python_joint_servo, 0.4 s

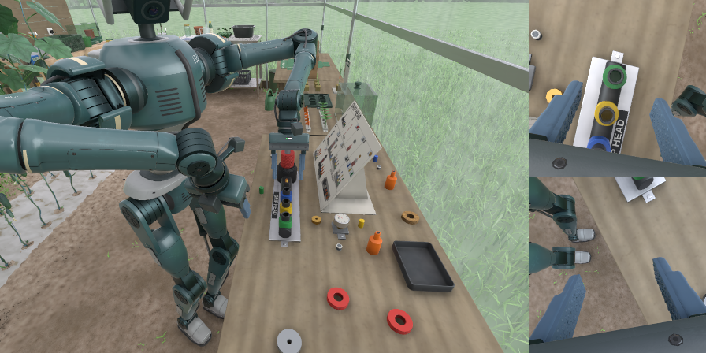R joints 117 59 -125 118 -62 57 -54, 381 -173 253, -6 43 -90, 99 16 1, 66. L joints 102 41 -116 121 -99 46 17, 406 69 207, 18 -38 -91, -90 -43 0, 66. Torso joints 498. Base. Camera 675 -532 648, -41 72 -56, 87 49 -1
right.servo_j([2.046, 1.025, -2.182, 2.068, -1.081, 0.989, -0.939])
right.gripper.move(0.066)
left.servo_j([1.789, 0.722, -2.022, 2.117, -1.725, 0.806, 0.305])
left.gripper.move(0.066)
torso.move(0.498)
base.move(0.000, 0.000, 0.000)

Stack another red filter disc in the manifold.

base.move(0.031, -0.067, 0.000)
